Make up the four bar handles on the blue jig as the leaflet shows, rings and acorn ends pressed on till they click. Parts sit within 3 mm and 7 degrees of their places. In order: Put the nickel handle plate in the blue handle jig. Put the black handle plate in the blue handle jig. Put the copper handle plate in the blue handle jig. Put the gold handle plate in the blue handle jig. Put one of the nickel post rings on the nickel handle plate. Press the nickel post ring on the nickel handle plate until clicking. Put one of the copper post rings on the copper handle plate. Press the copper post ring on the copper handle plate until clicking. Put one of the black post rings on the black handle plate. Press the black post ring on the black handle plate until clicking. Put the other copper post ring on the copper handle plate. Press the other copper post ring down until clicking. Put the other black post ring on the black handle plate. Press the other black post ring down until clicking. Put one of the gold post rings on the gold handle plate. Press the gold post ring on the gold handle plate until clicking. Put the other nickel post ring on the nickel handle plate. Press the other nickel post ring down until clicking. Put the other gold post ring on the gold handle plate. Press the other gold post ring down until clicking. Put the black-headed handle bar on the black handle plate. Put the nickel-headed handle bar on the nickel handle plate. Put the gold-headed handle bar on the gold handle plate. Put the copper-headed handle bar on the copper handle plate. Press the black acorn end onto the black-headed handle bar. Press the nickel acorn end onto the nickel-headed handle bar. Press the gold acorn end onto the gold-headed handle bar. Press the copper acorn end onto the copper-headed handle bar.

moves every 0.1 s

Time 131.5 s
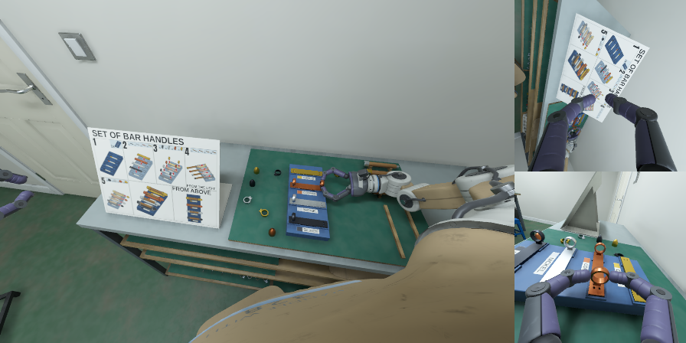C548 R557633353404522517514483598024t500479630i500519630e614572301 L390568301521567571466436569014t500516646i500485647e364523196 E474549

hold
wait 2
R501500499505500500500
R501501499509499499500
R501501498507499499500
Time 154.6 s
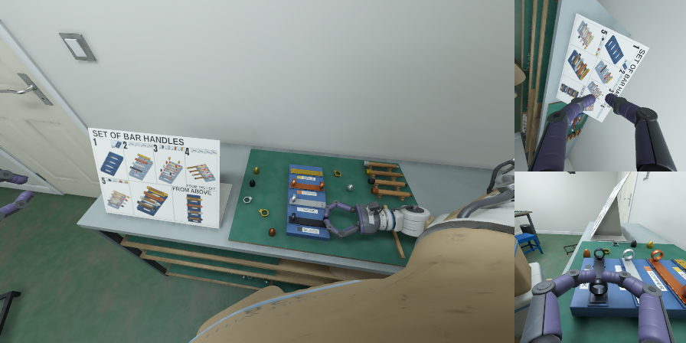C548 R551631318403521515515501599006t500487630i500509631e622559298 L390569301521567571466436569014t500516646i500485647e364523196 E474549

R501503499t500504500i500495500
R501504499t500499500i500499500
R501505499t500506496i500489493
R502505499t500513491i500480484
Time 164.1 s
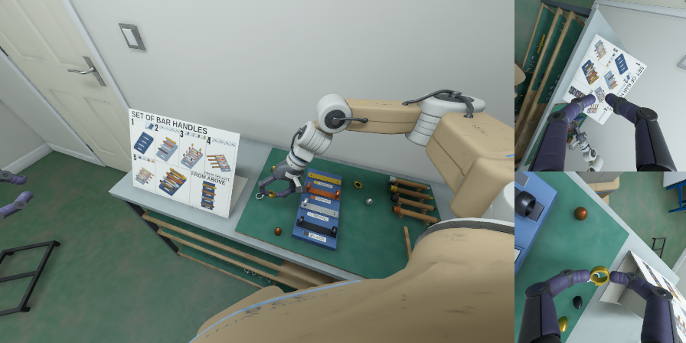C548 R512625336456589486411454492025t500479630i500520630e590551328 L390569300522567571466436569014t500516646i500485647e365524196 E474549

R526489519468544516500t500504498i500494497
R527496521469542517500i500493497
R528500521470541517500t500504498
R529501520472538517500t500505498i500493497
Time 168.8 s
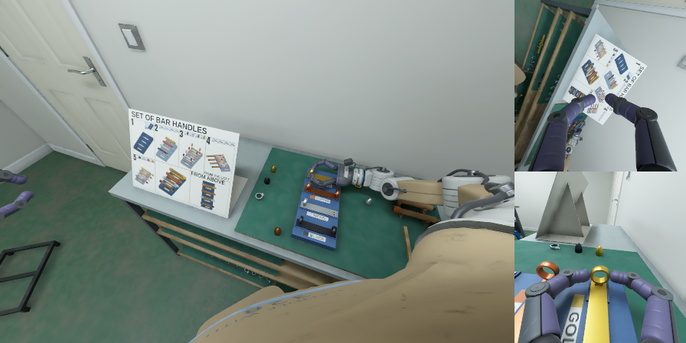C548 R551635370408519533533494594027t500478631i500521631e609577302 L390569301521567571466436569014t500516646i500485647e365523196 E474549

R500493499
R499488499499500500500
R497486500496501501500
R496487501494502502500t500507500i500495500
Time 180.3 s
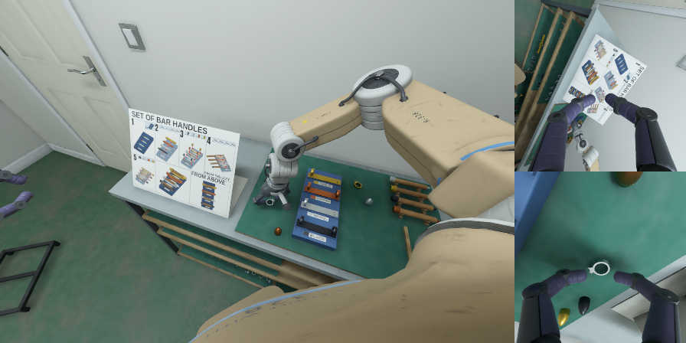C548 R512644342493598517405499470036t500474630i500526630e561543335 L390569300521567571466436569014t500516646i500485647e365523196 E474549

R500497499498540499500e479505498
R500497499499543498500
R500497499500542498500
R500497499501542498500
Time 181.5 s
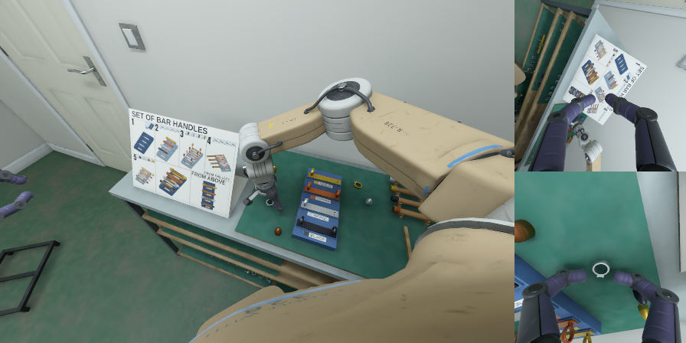C548 R512644341518597514436500577036t500474630i500526630e544547332 L390569300522567571466436569014t500516646i500485647e365523196 E474549

R501499499
hold
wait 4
R502502500500499500500
R502506501500498500500
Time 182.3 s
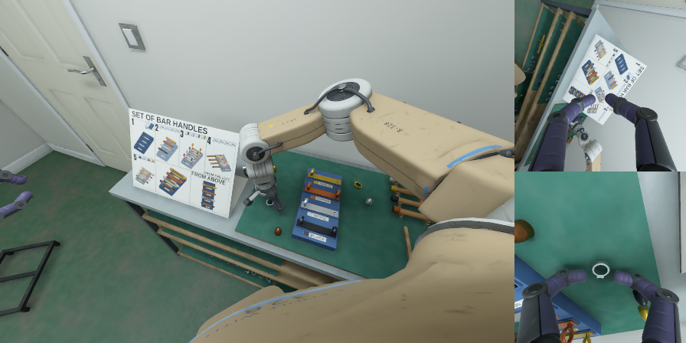C548 R512645342517597514435501576036t500474630i500526630e544548332 L390569300522567571466436569014t500516646i500485647e365523196 E474549

R502509501
R502509500t500504500i500495500
R501507500
R501504500i500495500
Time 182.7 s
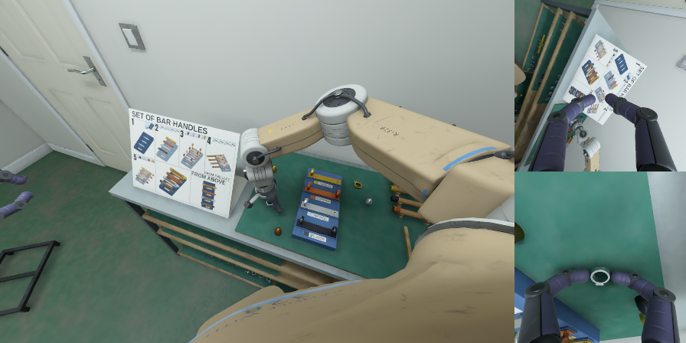C548 R512649342517597514434501575028t500477630i500522630e543550331 L390569300522567571466436569014t500516646i500485647e365523196 E474549

Rt500502500i500495500
Rt500502500
Rt500498500i500500501
Rt500500499i500498499
Rt500502499i500495498
Rt500504498i500493497
R502499498t500504499i500494498
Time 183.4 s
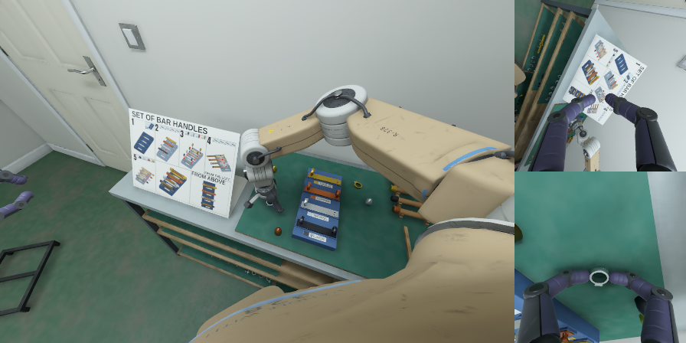C548 R512649342517597514434501575025t500478629i500519629e543550331 L390569301522567571466436569014t500516646i500485647e365523196 E474549

R502496499t500505499i500493498
R502491499501500501500t500503500i500496500
R502482499t500501500i500498500e504487503
R503476499501501503500e509482505
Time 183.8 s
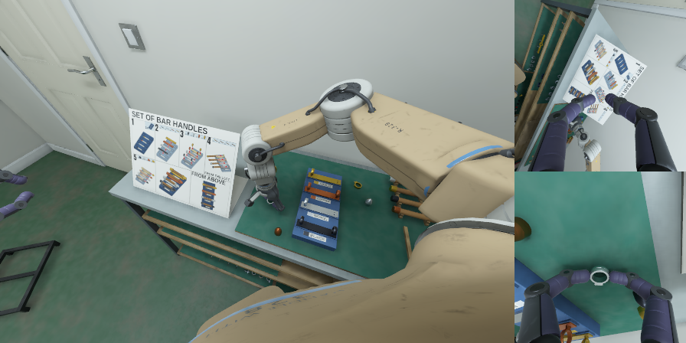C548 R512644342516597515434499575025t500478630i500520630e545548332 L390569300522567571466436569014t500516646i500485647e365524196 E474549

R504474499503505508500i500497499
R507474498504509515500t500503500i500496499
R511468497505513522500
R516465496506516528500t500503499i500495498
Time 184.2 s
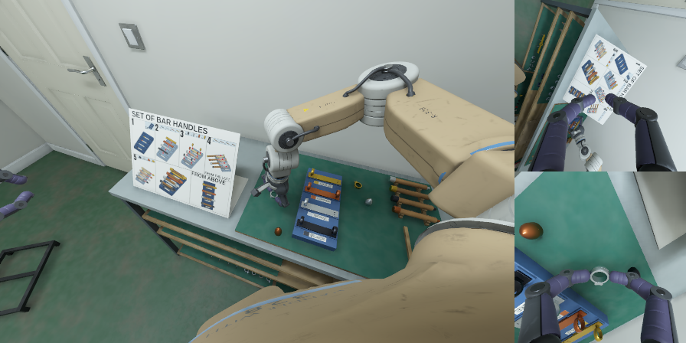C548 R515632341495598521448479583025t500478630i500520631e561541335 L391569300522567571466436569014t500516646i500485647e365523196 E474549

R526468492504517532500t500504498i500494497
R536475488502518535500i500493497
R541487486499517535500t500505498i500492497
R543495486497516535500
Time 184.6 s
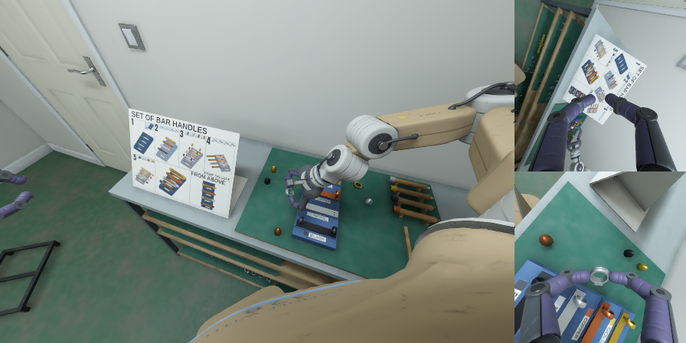C548 R527624336457585529486462591024t500479630i500519630e604543322 L390569300522567571466436569014t500516646i500485647e365524196 E474549

R547499488496515536500
R551500490495514539500
R553500492494512540500i500492496
R553501491492510540500
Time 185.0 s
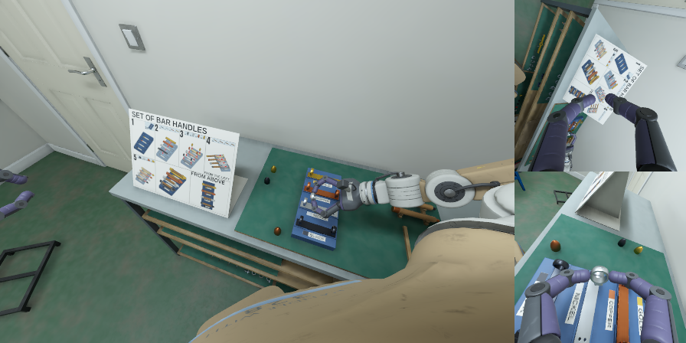C548 R546623333424556534523475594024t500479630i500519630e628539294 L390569301522567571466436569014t500516646i500485647e364524197 E474549

R549504490492507537500
R539508490492503530500
R529512489494500523500e482548519
R519517489496499516500e483552508
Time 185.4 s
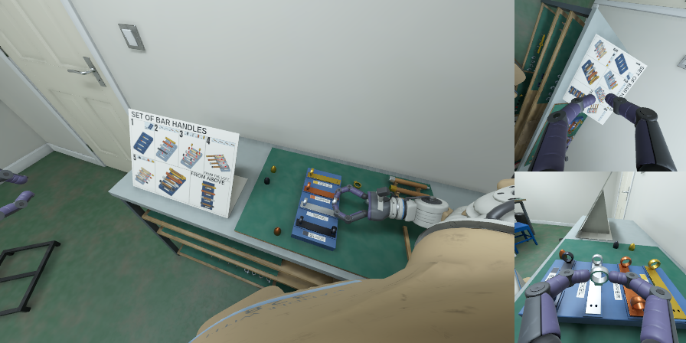C548 R561626329409527532533497594023t500479630i500519630e625550298 L390569301521567571466436570014t500516646i500485647e364523196 E474549

R511520490497500509500
R505518494
R502514496
R501508497i500494498
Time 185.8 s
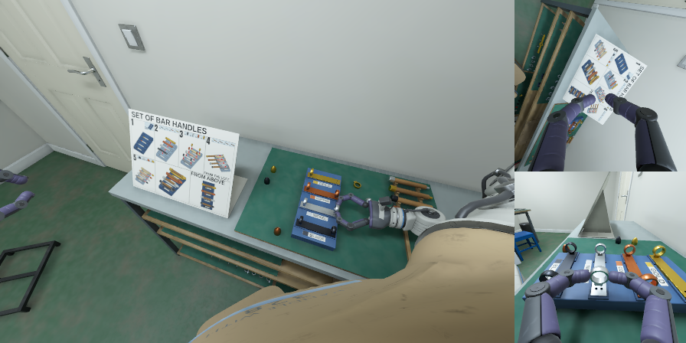C548 R563633328408523532533501594023t500479630i500519630e620564298 L390569301521567571466436569014t500516646i500485647e364523196 E474549

Rt500503499i500496499
Rt500502499i500497499
hold
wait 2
R499499499
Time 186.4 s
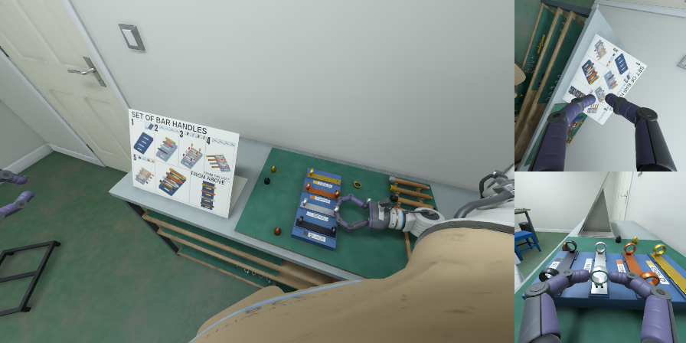C548 R563634328408523532533500594025t500478630i500519631e620565297 L390569301521567571466436569014t500516646i500485647e364523196 E474549

hold
hold
hold
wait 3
R500499499504500501500
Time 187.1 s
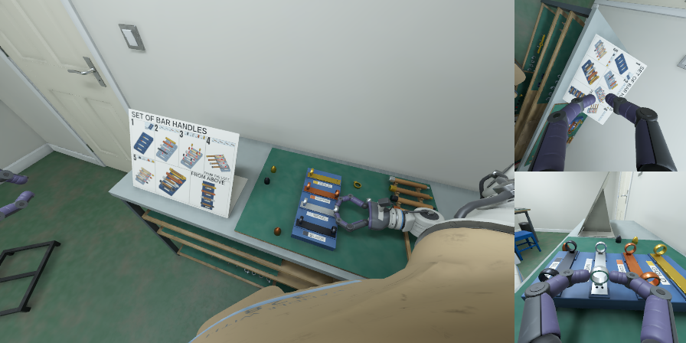C548 R563634328408523532533500594025t500478630i500519631e620565297 L390569301521567571466436569014t500516646i500485647e364523196 E474549

R501500499507501501500e499510493
R501501499505501500500
R501501499
R500500499501500500500
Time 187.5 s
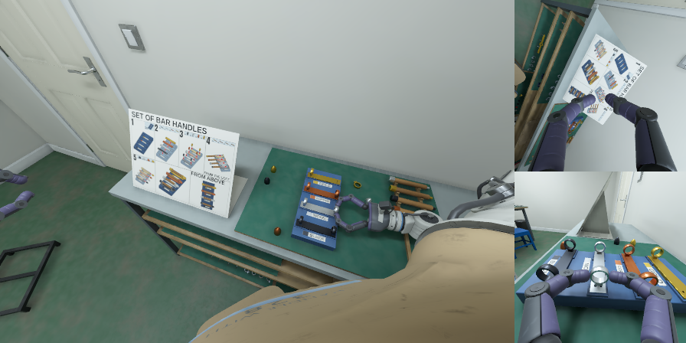C548 R563634328408520534534495594025t500478630i500519631e620567295 L390569301521567571466436569014t500516646i500485647e364523197 E474549

R500501499e501502496
R500501499e502502495
R500501499e501502497
hold
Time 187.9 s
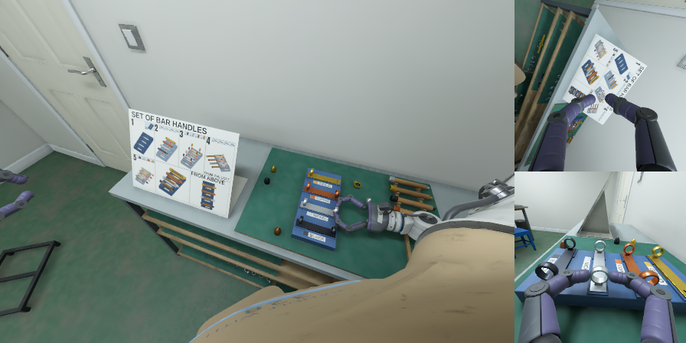C548 R563635328408520534534494594025t500478630i500519631e620568294 L390569301521567571466436569014t500516646i500485647e364523197 E474549

hold
Ri500495498
Ri500496498
Ri500495498
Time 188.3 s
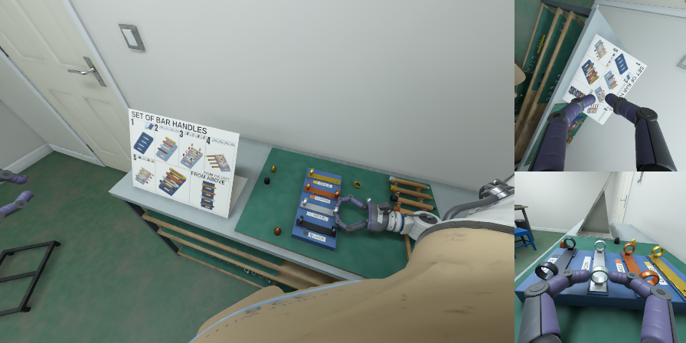C548 R563635328408520534534494594024t500478630i500519630e620568294 L390569301521567571466436569014t500516646i500485647e364523197 E474549

Rt500503499
hold
Rt500501500i500498500
Rt500499500i500501500
R500499499500500501500t500497500i500503500
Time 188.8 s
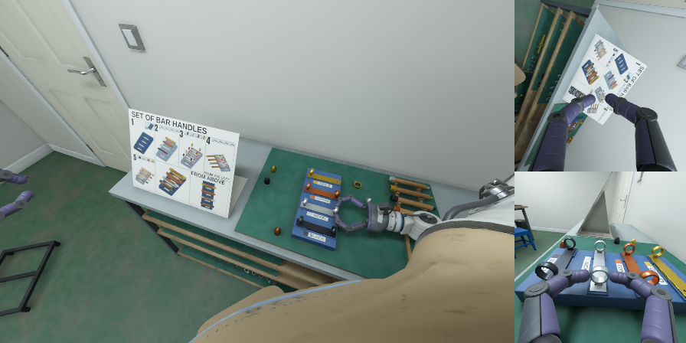C548 R563635328408520534534494594027t500477630i500520631e620568294 L390569301521567571466436569014t500516646i500485647e364523197 E474549

R500498499
R500493499500500500500
R500488500i500502500e507484501
R498486500497500501500e508483500
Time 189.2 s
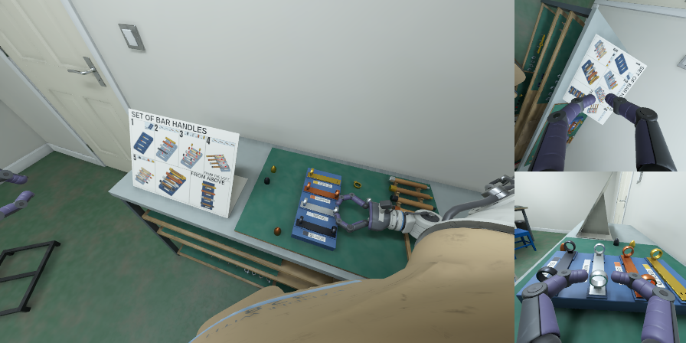C548 R563633328408520534534494594031t500475630i500522631e621566294 L390569301521567571466436569014t500516646i500485647e364523196 E474549

R496487501495500502500t500507500i500495500
R496491501496500502500t500506500i500495500
R498495500t500505500i500495500
Rt500502500i500495500
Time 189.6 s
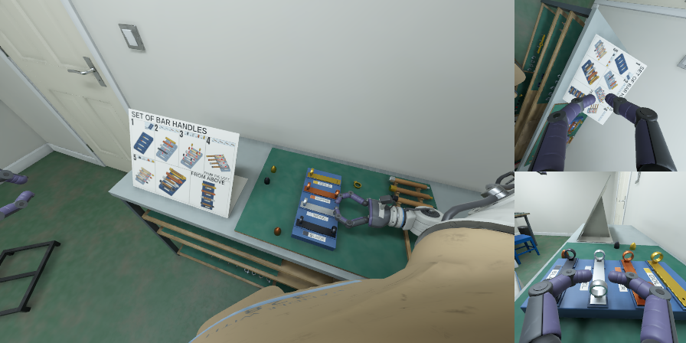C548 R562630329408520533534500594020t500481630i500518631e623562294 L390569301521567571466436569014t500516646i500485647e364523196 E474549

Rt500502500i500495500
R500500499t500502500i500495500
Rt500503500i500495500
R500501499t500504500i500495500
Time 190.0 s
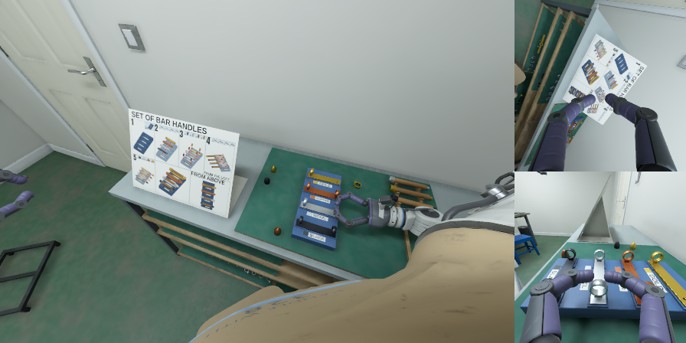C548 R562630329408519533534500594013t500484630i500513631e623562294 L390569301521567571466436569014t500516646i500485647e364523197 E474549

R500501499t500504500i500495500
R501502499t500504500i500495500
R501503498t500504500i500495500e501503495
R501505498t500502498i500496497
